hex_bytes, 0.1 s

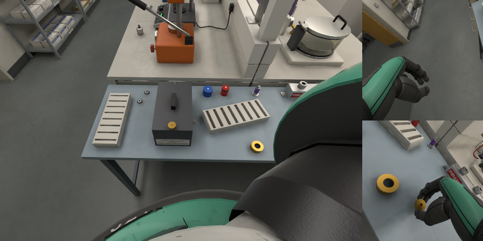R 570 602 351, -2 100 0, -47 -1 88, 21, tips 15 29 124, 24 65 125, 7 65 125, -10 40 59, -21 39 54. L -550 352 39, -2 100 0, 48 1 -88, 9, tips 14 -35 124, 23 -59 126, 6 -59 125, -10 -41 66, -21 -40 59. Base. Head -29 54. Camera 630, 0 81 58, 100 0 0

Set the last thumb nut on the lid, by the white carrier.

7FF7FC6ED800800800F018008008008008008007FD7F27FB80180B7F0800800800800800800800800800E98800800800800800800800800800800800800800800800800800800800800
